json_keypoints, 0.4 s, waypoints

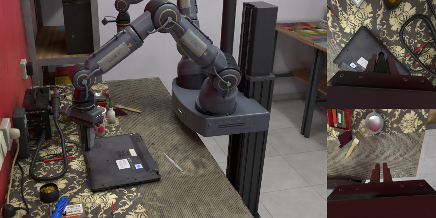R 341 -377 233, 0 0 -100, 0 -100 0, 8. L 566 306 128, 0 0 -100, 70 -72 0, 26. Base. Camera 588 1452 747, -22 -89 -41, -97 23 1
{"right": {"points": [341.4, -377.8, 352.7, 341.3, -363.6, 232.8, 341.4, -391.2, 232.7]}, "left": {"points": [566.6, 306.6, 248.4, 582.6, 289.9, 128.4, 550.3, 323.0, 128.4]}, "base": [0.0, 0.0, 0.000]}

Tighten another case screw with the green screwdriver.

{"right": {"points": [341.4, -377.9, 352.7, 341.3, -363.0, 232.7, 341.4, -391.8, 232.6]}, "left": {"points": [565.1, 307.2, 248.5, 574.9, 308.1, 128.5, 555.0, 306.0, 128.5]}, "base": [-0.1, 0.0, 0.000]}
